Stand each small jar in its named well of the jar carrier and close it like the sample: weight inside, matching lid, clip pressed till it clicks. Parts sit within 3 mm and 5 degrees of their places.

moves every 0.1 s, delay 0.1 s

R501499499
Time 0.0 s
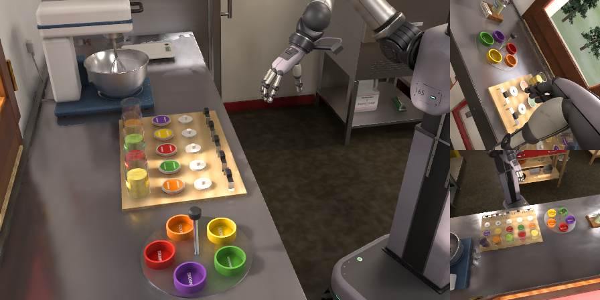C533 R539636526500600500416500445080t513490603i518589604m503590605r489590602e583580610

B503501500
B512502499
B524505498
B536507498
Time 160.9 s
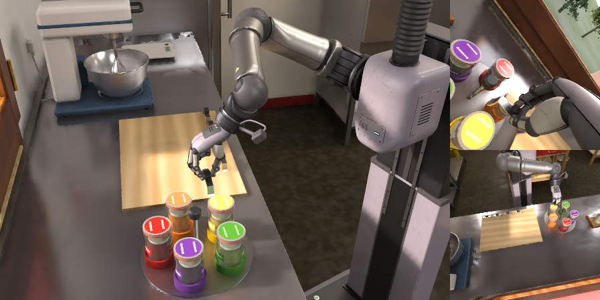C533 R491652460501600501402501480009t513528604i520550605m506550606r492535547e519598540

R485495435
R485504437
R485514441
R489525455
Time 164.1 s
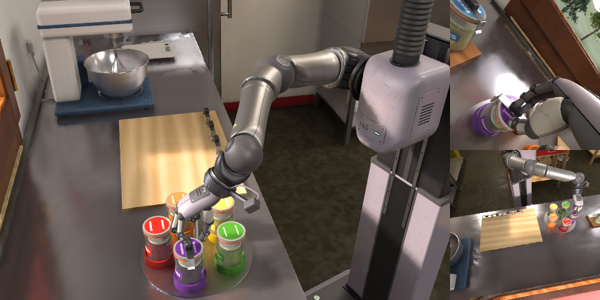C533 R486665426498600499402498480016t513524605i520553604m505554604r492534555e529614504

hold
Ri500503502m500501502
Rm500502502
hold
R502506500
R502491501i501504502m500503502
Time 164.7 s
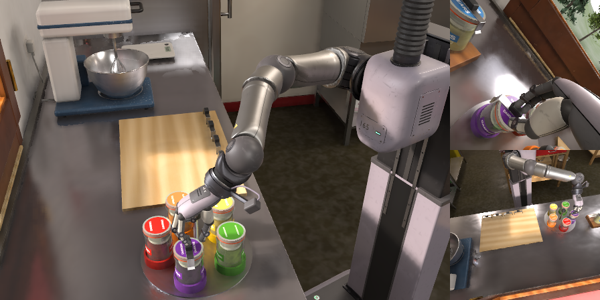C533 R486665426498600499402497480016t513524605i519552605m505553605r492534555e529614504

R502480511t500497500i501507501m500505501e493487514
R504471528i501507500m500505501
R507472546t500498500i500502499m500501499
R509481559i500499499
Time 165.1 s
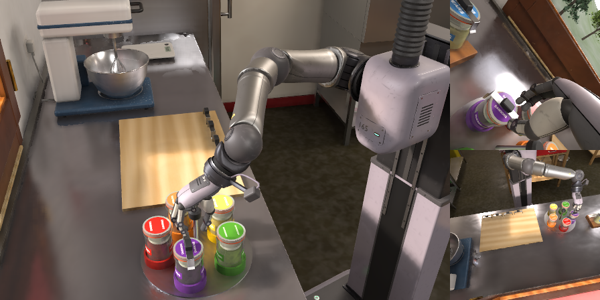C533 R487659430499600501402500479024t513522605i521559606m505559606r492534555e527610508

R510493565i499497499e479479566
R510501567e483485567
R510505567e487492567
R510507567e492495566
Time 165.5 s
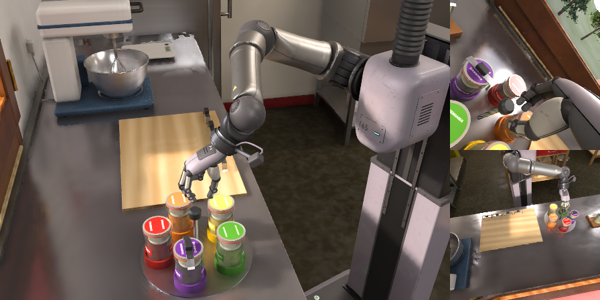C533 R489657452499600500402499479022t513522605i520557605m505557605r492534555e519602529

R510509567e495501565
R511511566
R510513566
R510513566
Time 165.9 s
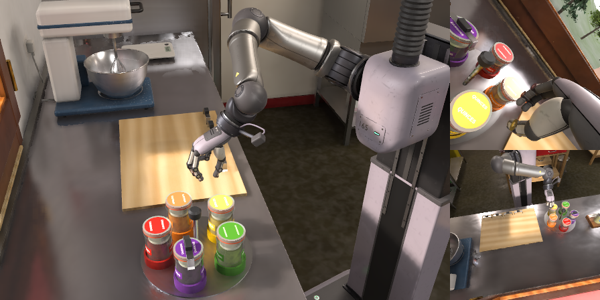C533 R492660474499600500402499479022t513522605i520557605m505557605r492534555e517601551

R510514565
R511514565
R510514565
R510514565
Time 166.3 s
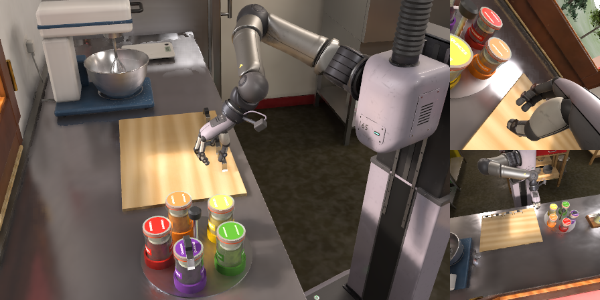C533 R494665497499600500402500479022t513522605i520557605m505557605r492534555e520605574

R510515564
R511516564
R510517559
R509517551
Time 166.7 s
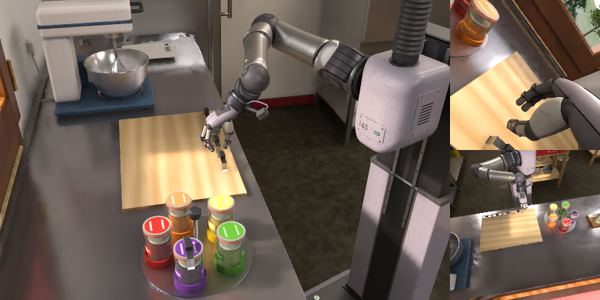C533 R497670519500600500402500479022t513522605i520557605m505557605r492534555e531619596

R507514537
R504509521
hold
hold
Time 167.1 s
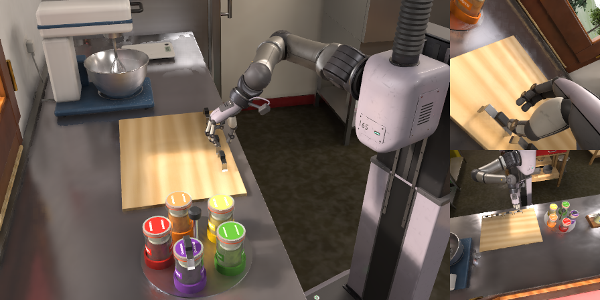C533 R499674531500600500402500479022t513522605i520557605m505557605r492534555e545635608

hold
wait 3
R500500498
hold
R500500498
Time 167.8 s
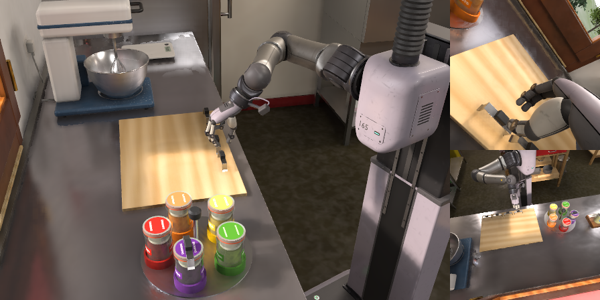C533 R499674531500600500402500479022t513522605i520557605m505557605r492534555e545636608

hold
hold
R500512499
R500524499
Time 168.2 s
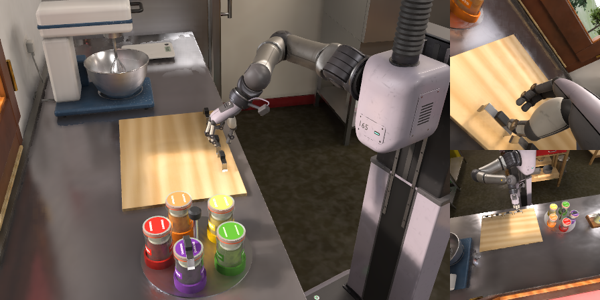C533 R499674531500600500402500479022t513522605i520557605m505557605r492534555e545635608

R500529499
R500525499
R501516499
R501508499
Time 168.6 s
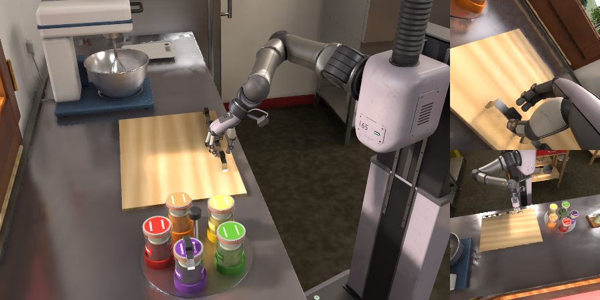C533 R499683531500600500402500479022t513522605i520557605m505557605r492534555e545636608

hold
Rt500504500i500497500m500495500
Rt500505500i500496500
Rt500505500m500495500
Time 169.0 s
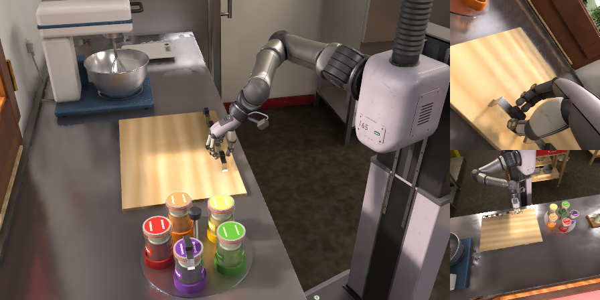C533 R499685531500600500402500479019t513524605i520555605m505555606r492534555e545636608

Rt500505500i500496500m500494500
Rt500505500i500496500m500495500
Rt500500499i500496500m500499499
Rt500500499
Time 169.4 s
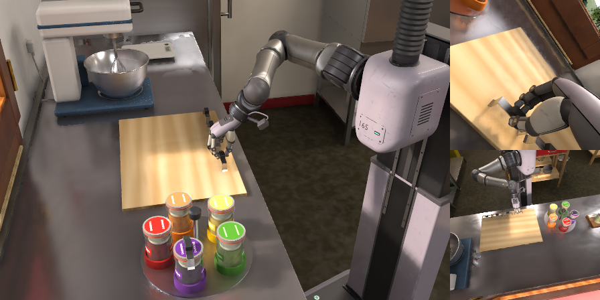C533 R499684531500600500402500479011t513527605i520551605m505550606r492534555e545636608

Rt501508498i500499499m500496498
Rt501514497i500498499m500493498r500500498
Rt502517495i499496498m500492497
R501497498t501515495i499494498r500500497
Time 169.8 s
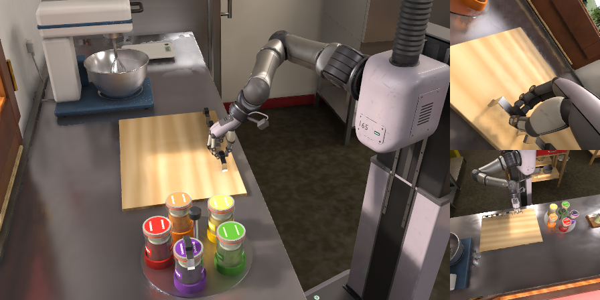C533 R499684531500600500402500479010t513528605i520551605m505550606r492534554e545636608

R501482493m499492497
R501465485t501513496r500500498
R501456470r500500498
R502455454
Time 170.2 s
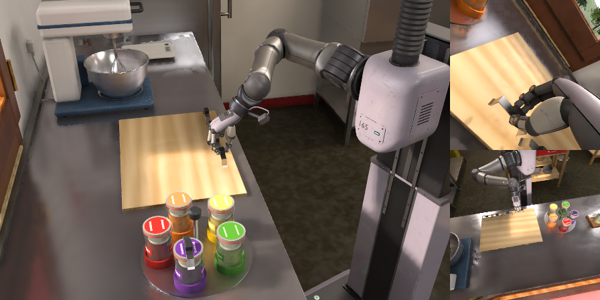C533 R499678528500600500402500479009t513529605i520551605m505550606r492534552e543634607

R502461441r500500498e453437451
R503468433e456438440
R504475429r500500498e462447431
R505480427e469455427
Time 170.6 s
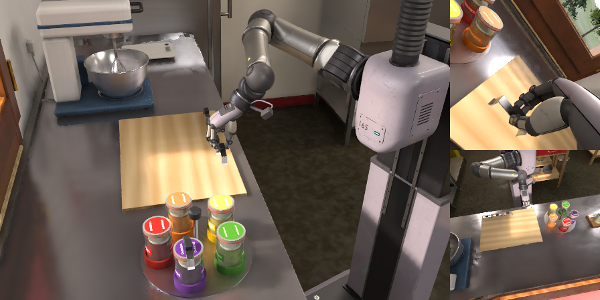C533 R499665509500600501402500480009t513528605i520551605m505550606r492534549e529615592

R506483426499500500500e477464425
R506485425t500514495m500492496r500501499e483472425
R506487425e489479425
R506488425e495485426
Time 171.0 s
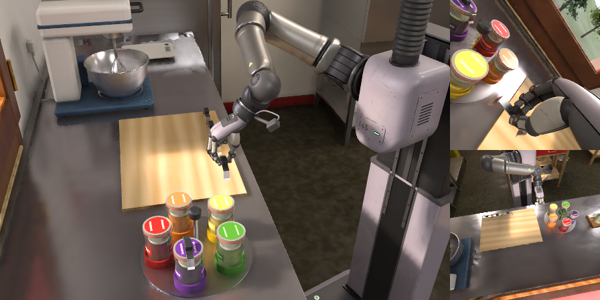C533 R501660485500600501402500480009t513528605i520551605m505550606r492534548e520601567

R505490426e500491428
R505491426r500501499e504497429
R505493426e508502429
R505497427e512507431
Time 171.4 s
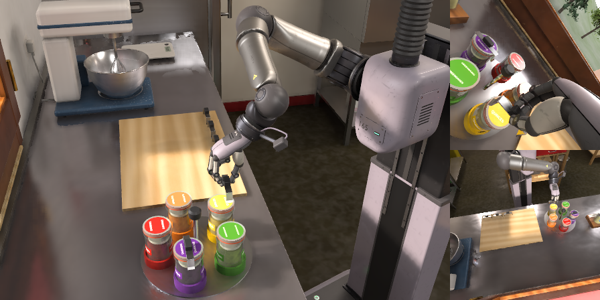C533 R502657460500600501402500480009t513528605i520551605m506550605r492535547e519597542

R505505436e513512439
R504511448
R502511468
R501506485
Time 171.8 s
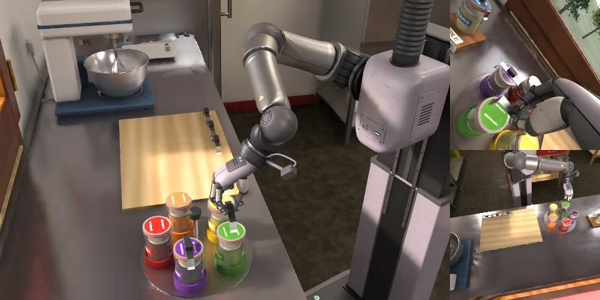C533 R504658439500600501402501480009t513528605i520551605m506550605r492536547e523600521

hold
hold
hold
hold
hold
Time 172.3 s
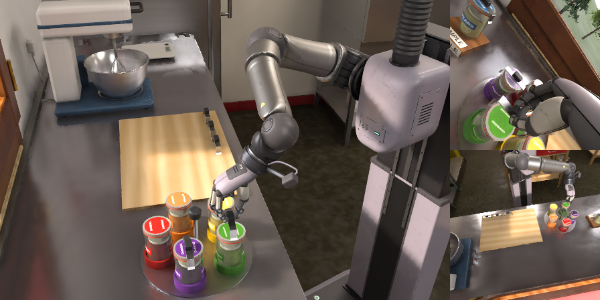C533 R504660437500600500402500480009t513528605i520551605m506550605r492536547e525602517

hold
R501499501
hold
R501499501
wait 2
R501502501500498500500
R502505501500496500500
R501513501500496500500
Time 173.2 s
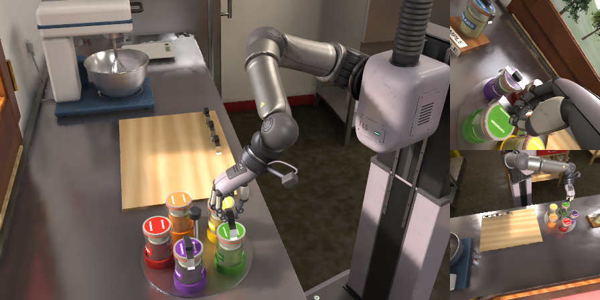C533 R504660437500600500402500479009t513528605i520551605m506550605r492536547e524601517

R501518501500497500500
R501519500
R501517500t500510497i499496499m499493497
R502511500t500503499i500499500m500498499
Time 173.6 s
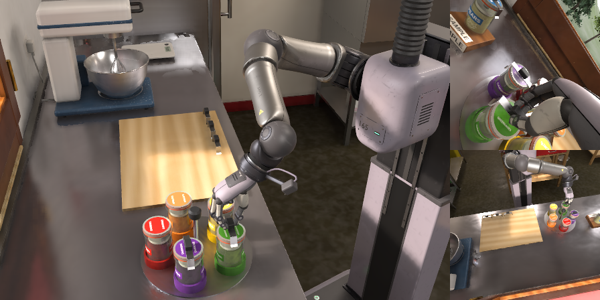C533 R504666437500600500403500476009t513528605i520551605m505550605r492536547e523603518

Rt500499500i500501500m500501500
Rt500498500i500502500m500502500
Rt500497500i500503500m500503500
Ri500503500m500503500
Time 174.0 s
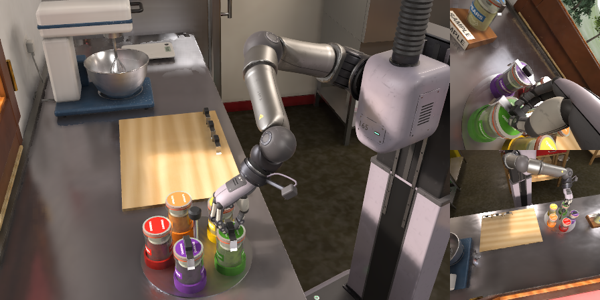C533 R504668438500600500403500476013t513526605i520553605m505552606r492536547e523604517

hold
Ri500499500r500499503
R501497500i500499500r500499504
R501491500r500499504e500499502
R502484500r500499505e500497503
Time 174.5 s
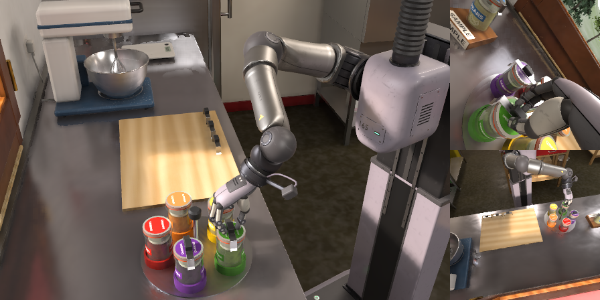C533 R504668438500600500403500475017t513524605i520554605m505554606r492535549e523604517

R508484501r500499505
R514490502
R514501502
R509509501
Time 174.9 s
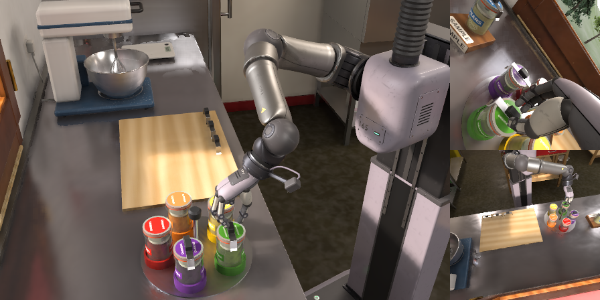C533 R506663438500600500403500476017t513524605i520554605m505554606r492534555e523603518

R503514500
R500515499
R501515499i500501500
R501515499i500502501
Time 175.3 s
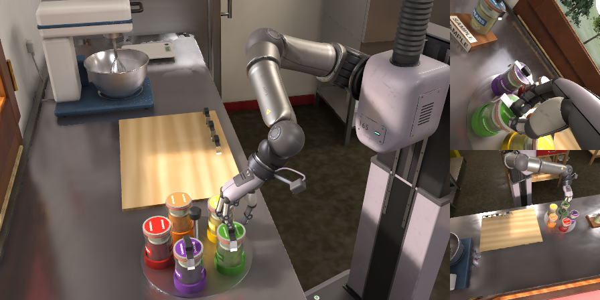C533 R507665438499600499403499476016t513524605i520553605m505553605r492534555e524603518

Rm500502501
hold
Ri501503502m500503502
Ri501504502
R502506501m500504502
R501493503i501505502
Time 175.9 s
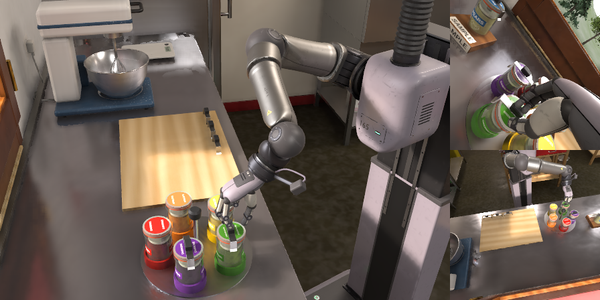C533 R507665438498600498403497476016t513524605i520552605m505553604r492534555e524603517

R499485515t500498500i501507502m501507502e496491518
R496483535i500507501e490488536
R495486555i500501499m500501500e487487552
R495495567500501500500i499498499m500498499e487490562
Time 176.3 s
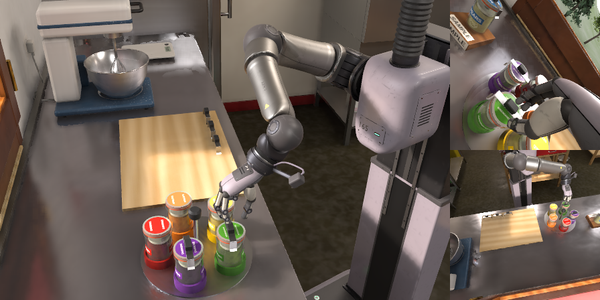C533 R507662442500600500403500475024t513523605i520559607m506559607r492534555e523600522

R494502570e490495564
R494506570e493500567
R494508570e497505569
R494509570501501499500e501510570
